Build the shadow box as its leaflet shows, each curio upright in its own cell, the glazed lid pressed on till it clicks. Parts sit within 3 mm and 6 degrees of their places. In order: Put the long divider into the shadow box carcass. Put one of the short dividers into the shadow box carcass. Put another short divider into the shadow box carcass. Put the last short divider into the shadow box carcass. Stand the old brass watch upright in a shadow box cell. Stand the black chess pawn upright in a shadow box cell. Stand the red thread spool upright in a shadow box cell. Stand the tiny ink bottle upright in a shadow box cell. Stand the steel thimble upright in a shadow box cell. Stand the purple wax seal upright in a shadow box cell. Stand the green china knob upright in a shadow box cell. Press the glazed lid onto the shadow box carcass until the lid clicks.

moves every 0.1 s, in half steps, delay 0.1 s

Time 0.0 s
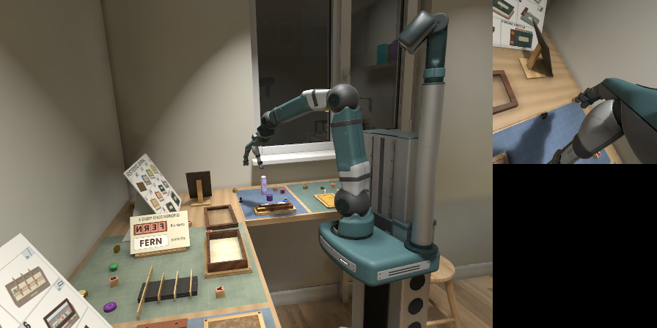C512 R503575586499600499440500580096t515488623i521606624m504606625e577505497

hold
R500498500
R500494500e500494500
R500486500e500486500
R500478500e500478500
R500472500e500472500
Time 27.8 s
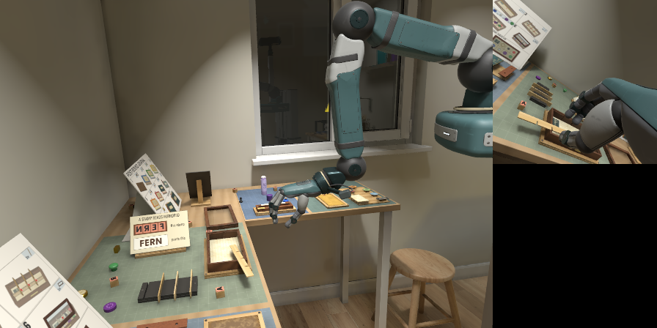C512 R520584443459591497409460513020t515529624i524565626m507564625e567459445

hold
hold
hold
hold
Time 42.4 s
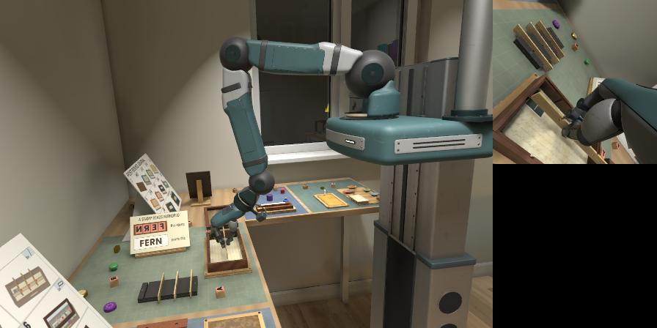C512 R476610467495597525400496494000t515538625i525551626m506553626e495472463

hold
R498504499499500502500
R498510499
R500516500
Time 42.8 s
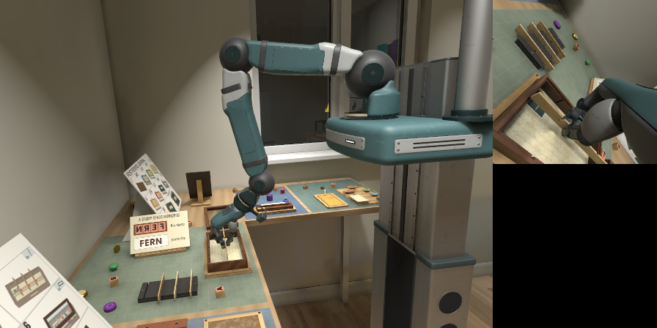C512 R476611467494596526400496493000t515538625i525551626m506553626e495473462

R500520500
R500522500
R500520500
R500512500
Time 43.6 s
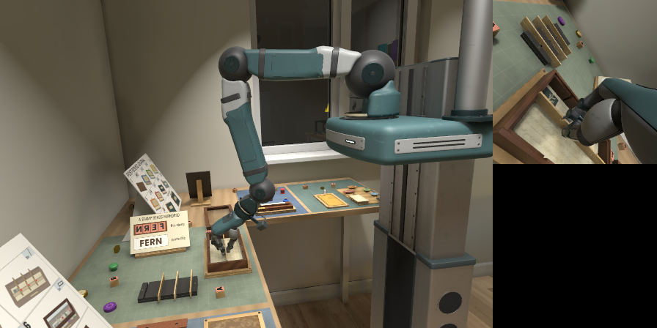C512 R476616467494596526400495493000t515538625i525551626m506553626e494478463

Rt500502499i500499499m500499499
R500504500t500499500i500501500m500501500
Rt500497499i500504500m500504500
Rt500495500i501505500m500505500
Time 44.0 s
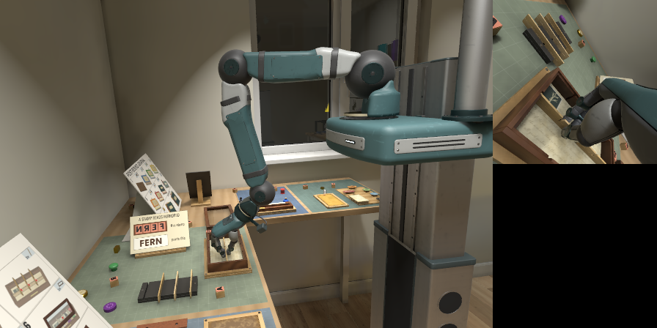C512 R476618467494596526400496493002t515536625i525552626m507554626e494480463

Rt500493500i500512501m500508500
Rt500497500i499508500m500505500
Rt500501500i498504500
Rt500502500i499500499
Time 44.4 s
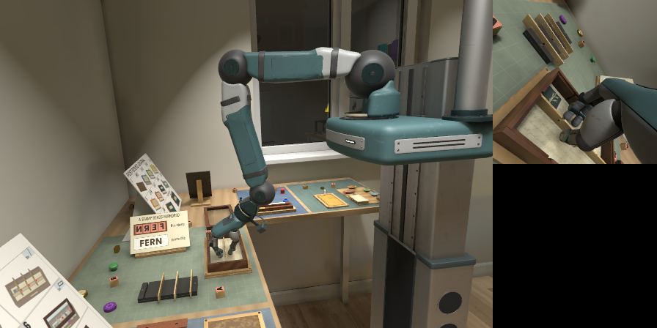C512 R476618467494596526400496493014t515531625i524561626m507561626e494480463

hold
hold
R500478500
R500456500
R502448501
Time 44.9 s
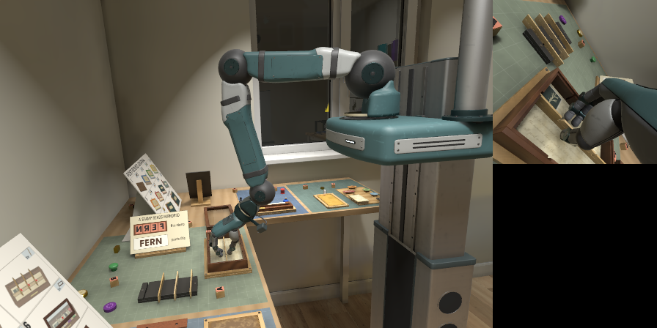C512 R476615467494596526400495493013t515533625i524561625m507561626e494476462

R502456501
R500474500
hold
hold
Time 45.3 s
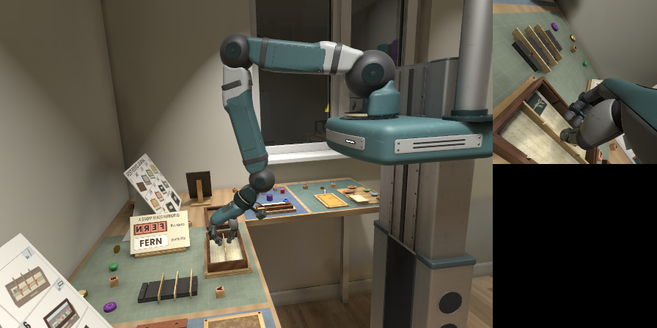C512 R476607467494596526400495493013t515533625i524561625m507561626e495469462

hold
Rt500499500i500502501m500499499
Rt500490502i499513503m499493494
Rt500474502i499529502m498482475
Rt500462500i496537499m499483460
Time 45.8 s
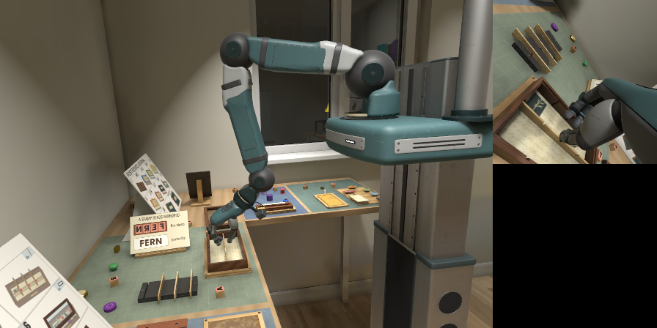C512 R476607467494596526400496493024t515523627i524574628m506552617e495469462

Rt501465497i493532496m500492459
Rm501499476
Ri495507497
Rt500496499m501501496
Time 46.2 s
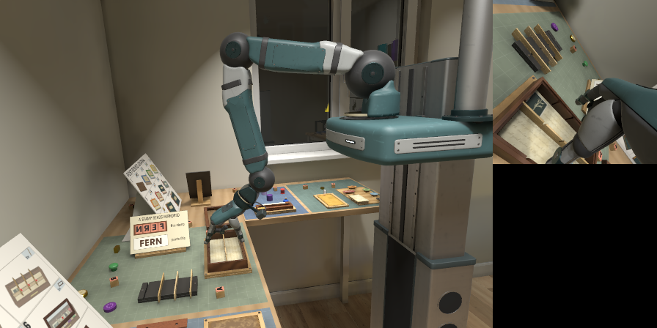C512 R476607467494596526400496493068t516490624i517603625m506543578e495469462

hold
hold
R480496492494504500500t500508501i500492500m500500499
R455494482487510501500t500513501i500489500
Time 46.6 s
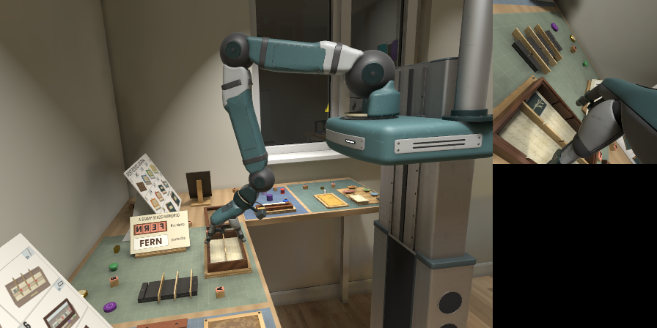C512 R475607466494597524400496494068t515489623i515601625m506544575e495469462

R431486468480514503500t500513501i500489500
R416480456474516500500t500510501i500489500
R407476446472518500500t500505499i500488500
R408476440472518500500t500503498i500488500
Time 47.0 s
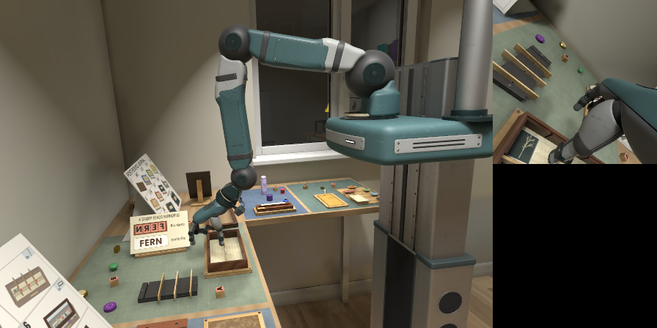C512 R459604458495600508400495506045t516504625i516584626m506544575e495465455

R410478434472518500500t500507499i500489500
R413482431472518500500t500510500i500488500
R422494430475516499500t500511500i500488500
R433506435479514498500t500511500i500495500
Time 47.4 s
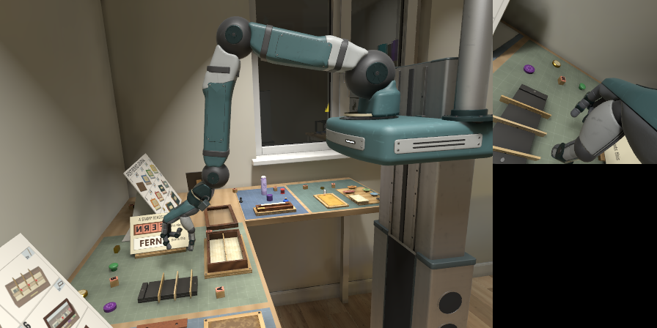C512 R441600444496599489402498519029t516513625i516570626m506544574e494464446

R454520454485510500500t500510500i500495500
R474526473491506501500t500510500
R490520487i500499500
Rt500503499i500494499m500500499
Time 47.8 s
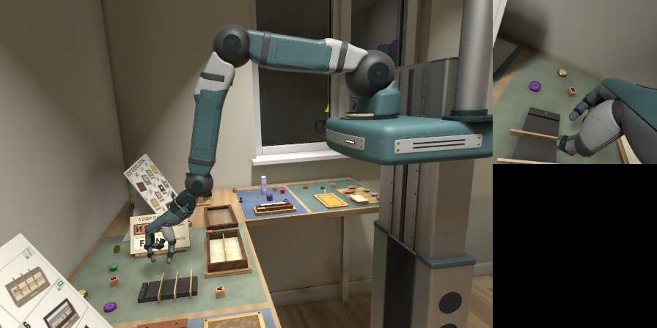C512 R434605437496598482403500524016t516524625i516566626m506544574e493470442

Rt499504500i499499500m499500500
Rt500502499i500497499m500500499
Rt500506499i500495499m500500497
Rt500501500i500499500m501500500
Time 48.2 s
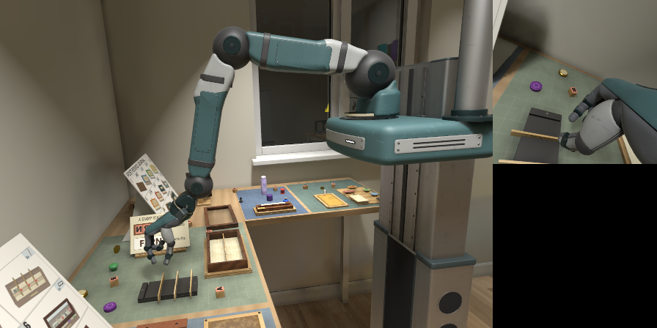C512 R434605436496598482403500524010t515528624i516562625m506544573e493470442

R502510501t500503499i500497499m500500499
R502528501t500500501i500504501m500500502
R502544501
R502550501
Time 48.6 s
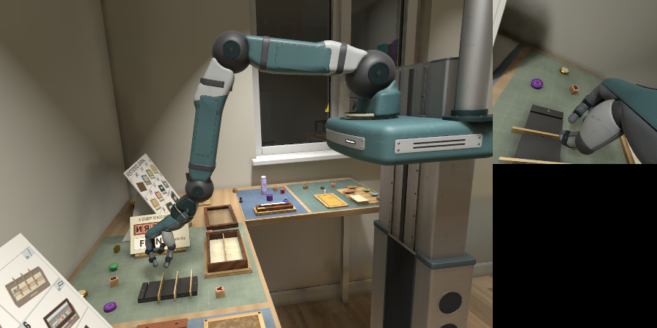C512 R434610436496598482403500524009t515529624i516563625m506544574e492475442

R503548499
R502540501
R500528500
hold
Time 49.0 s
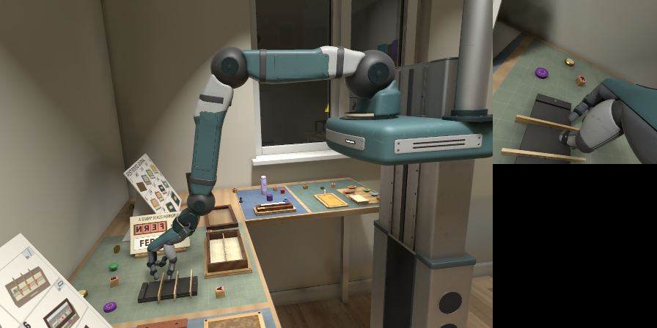C512 R434618436496598482403500524010t515529625i516564626m506544574e491483442

hold
hold
Rt500506500i500494500
hold
R500500500i500494500
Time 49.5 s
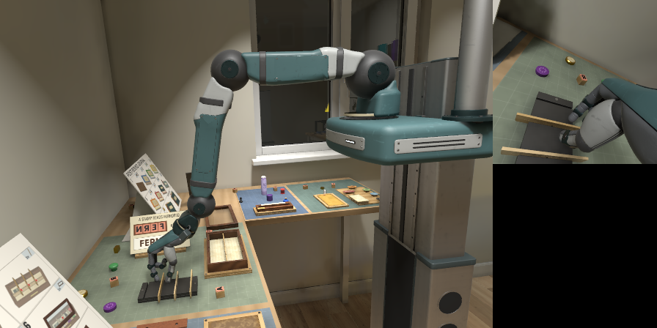C512 R434618436496598482403500524004t515533625i516560626m506544574e491483442

Rt500505500i501494500
Rt500505500i501494500
Rt500505500i501493500
Rt499505500
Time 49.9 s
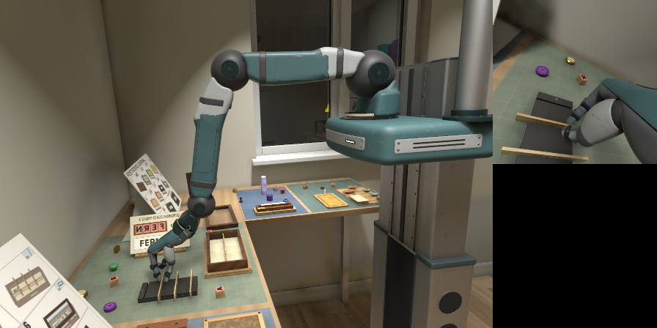C512 R434618436496598482403500524000t516538625i516555626m506544574e491483442

Rt500502499
Rt500506497i501493497m500500499
Rt501511496i501490496m500500497
Rt501512496
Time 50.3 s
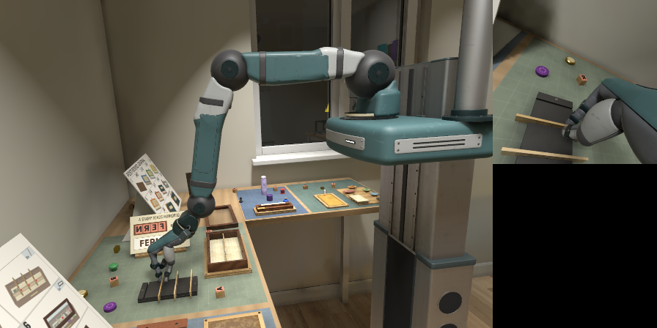C512 R434619436495598482403500524000t515538624i517551625m506544573e491483442

Rt502512496m500500497
Rm500500497
Rm500500497
Rm500500497
R502492501
R502476501m500500497
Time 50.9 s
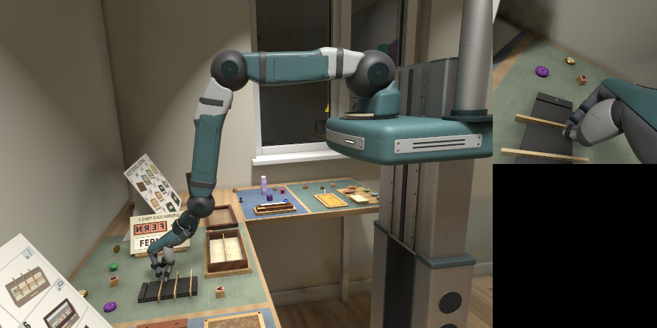C512 R434618436495598482403500524000t515538624i517551625m506544568e491483442

R502462501
R502456501
R508458512500502500500t502512496i501494497m500500497
R522460530500506500500
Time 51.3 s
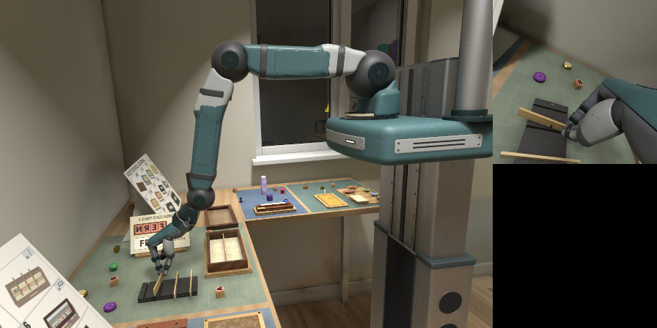C512 R435611437495598482403500524000t515537625i517550625m506544565e492475443

R540464552500512500500
R557470572500518500500m500501499
R568478583500520500500
R574484585500522500500
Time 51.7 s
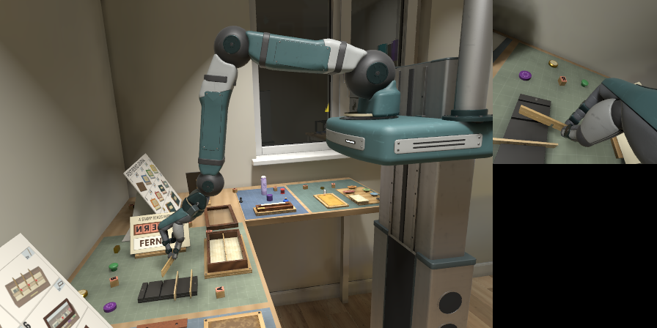C512 R444604448493598482406500534000t516537625i517550625m506544563e494466451

R576486584499524502500
R579488583499524502500
R584492581500524500500
R587494580500524500500
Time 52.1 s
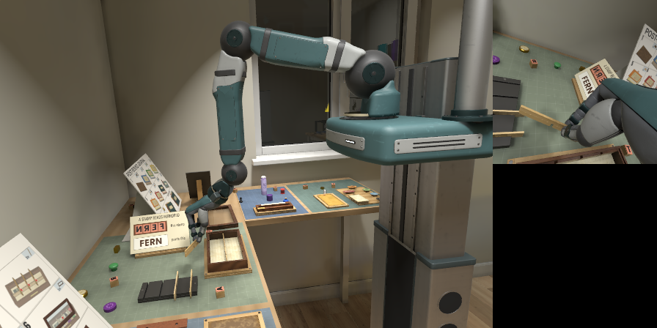C512 R460601465489598483413499549000t516537625i517550625m506545563e498462464

R588494576500526500500
R590496572500526500500
R596498568500528500500
R599498565499530502500
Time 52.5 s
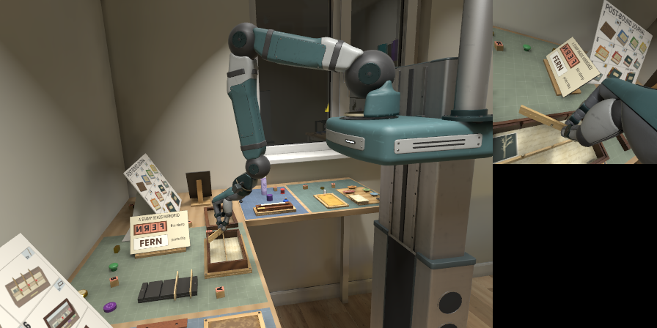C512 R478600480486598485423499564000t516537625i517550625m506545563e503462477

R601500561499530502500
R602502558500532500500
R604502552500532500500
R606502548501534503500
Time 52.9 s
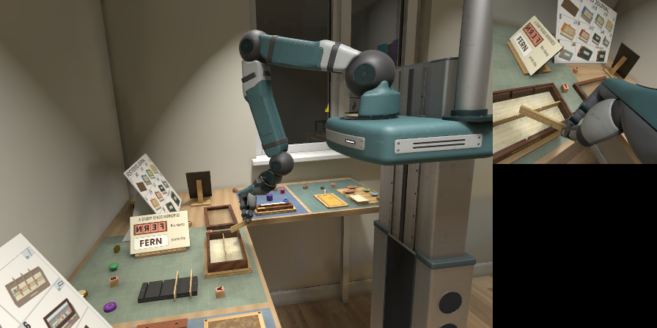C512 R499600491481598488440498580000t516537625i517550625m506545563e512465493

R607504545501536503500
R608506543501538503500
R607508540500538500500
R604508537500540500500
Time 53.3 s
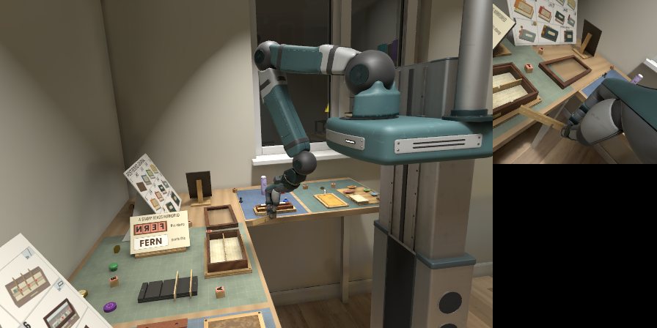C512 R520601500477597494462497593000t516537625i517550625m506545563e525471508

R600508535501540503500
R596506536502540501500
R593506537502538501500
R592506539502538501500
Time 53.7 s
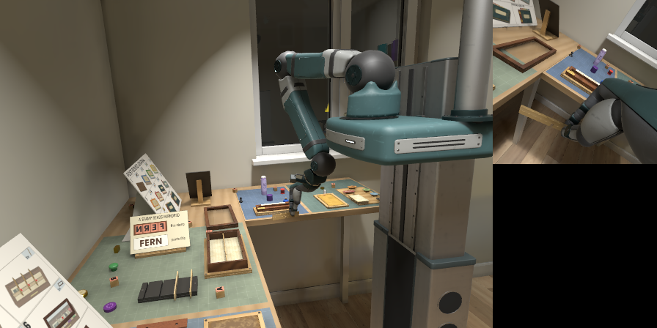C512 R540602507475597500490497599000t516537625i517550625m506545563e545476520

R589504537502538501500
R584502533502536501500
R573500522502530501500
R556498509502522501500
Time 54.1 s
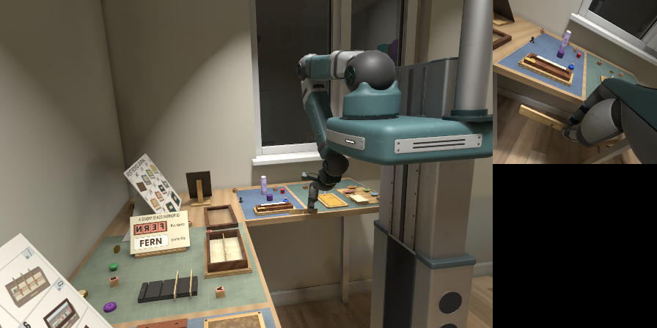C512 R557603514475596508516496599000t516537625i517550625m506545563e564478526

R534498501500514500500
R516500498
hold
hold
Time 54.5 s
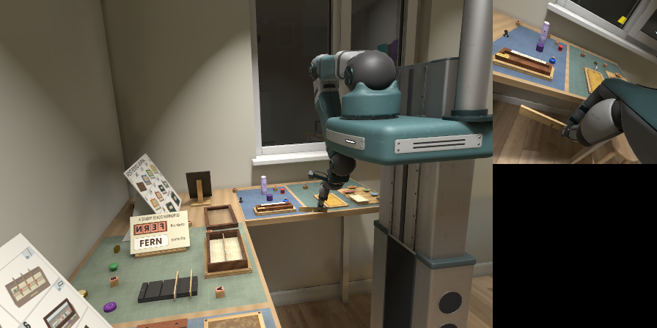C512 R563603515475596510524496597000t516537625i517550625m506545563e569478526

hold
B503500502
B513500511
B527500522
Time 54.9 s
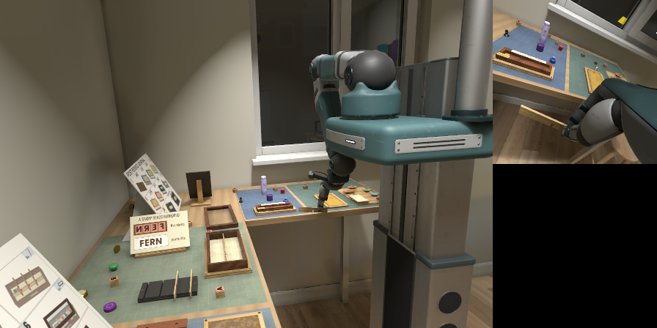C512 R561603514475596510522496597000t516537625i517550625m506545563e566478525

Rt502513496i501495498 B541501529
B551501535
B559501544
R500498500 B563502549
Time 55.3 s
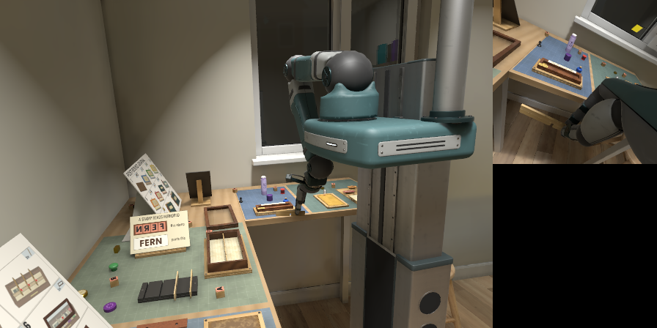C512 R532603507474596507511496599000t516537625i517550625m506545563e537478518

B563502551
B559502549
B552501543
B543500536
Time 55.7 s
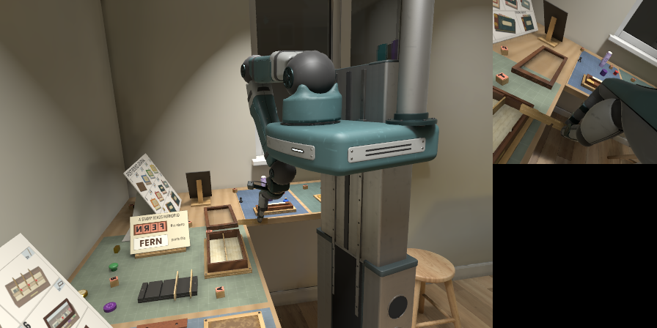C512 R499602493474596503496496600000t516537625i517550625m506545563e502478505

B531500525
B516499514
R504500501 B507499500
B509499482
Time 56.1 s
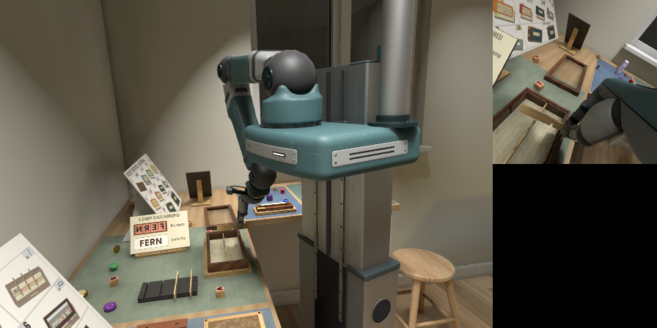C512 R489602487474596502492496600000t516537625i517550625m506545563e491478500

B519499463
B528498447
B533498439
B533498440
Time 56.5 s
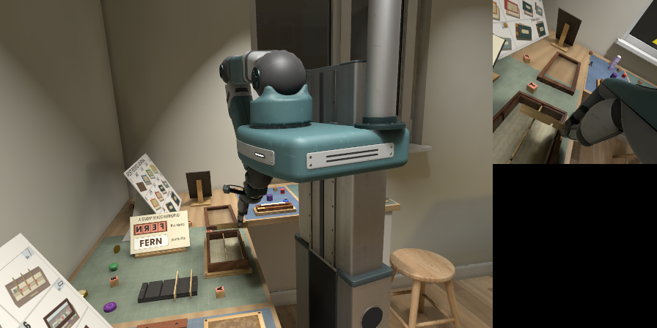C512 R488602489474596506505496600000t516537625i517550625m506545563e492478502

B528498448
R502500501 B520498462
B509499483
hold
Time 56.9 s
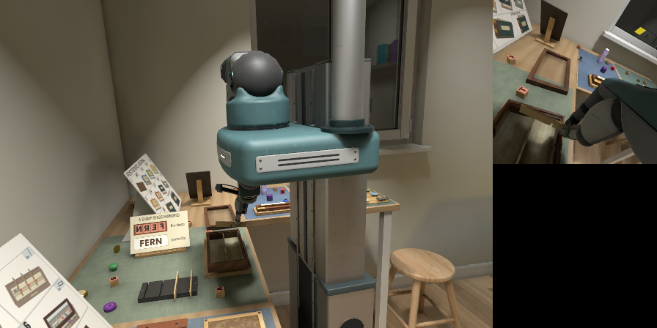C512 R487603491475596509517496598000t516537625i517550625m506545563e492478503

R502500501
hold
hold
hold
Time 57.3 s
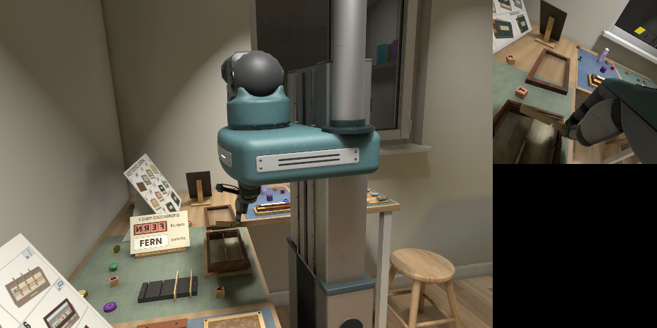C512 R487603491475596508516496599000t516537625i517550625m506545563e492478503

hold
R491506496497494497500 B500500500
R477512493495486496500
R469518492492482493500
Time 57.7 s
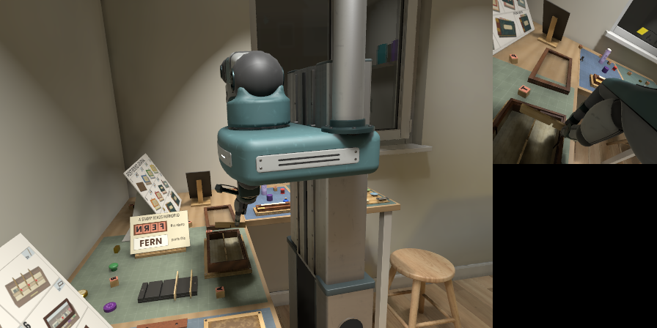C512 R485604491476597506512497599000t516538625i517550625m506545563e490478503

R468522489492480493500
R477524493493486495500
R487524495496492499500
R494516498
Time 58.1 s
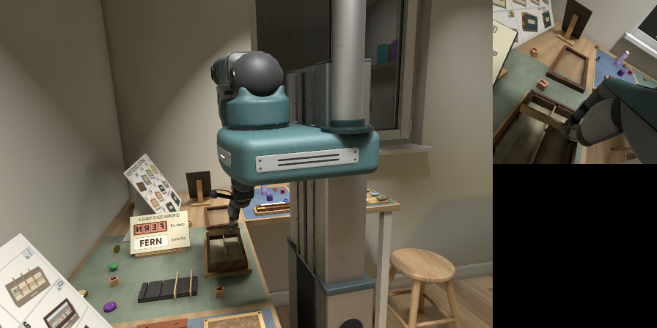C512 R480609489479598499502501600000t516538625i517550625m506545563e484480502

hold
R500500500500500500500
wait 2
R500504500
R500508500
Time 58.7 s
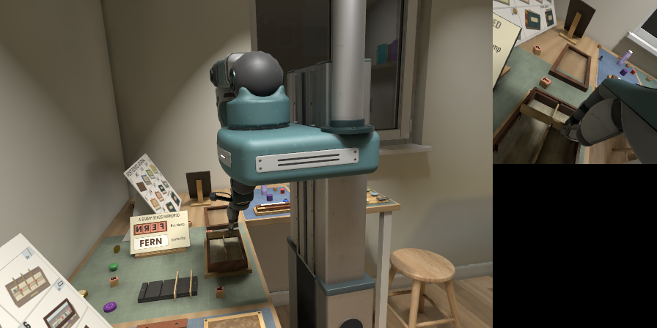C512 R480610489479598499501501600000t516538625i517550625m506545563e483481502

R500514500
R500518500
R500522500
R500520500
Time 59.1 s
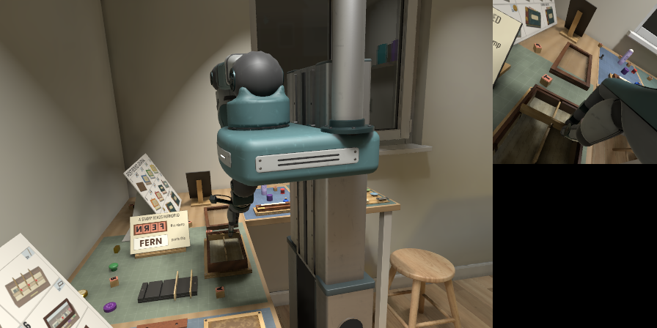C512 R480613489479598499501501600000t516538625i517550625m506545563e483485502

R500512500
hold
hold
R500510500
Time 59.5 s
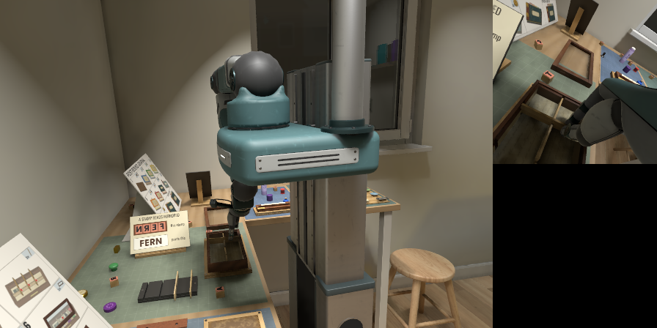C512 R480615489479598499501501600000t516538625i517550625m506545563e483486502

R500518500t501510497i501496499
R500514500t500503499i500499500
Rt500499500i500501500
Rt500496500i499502501
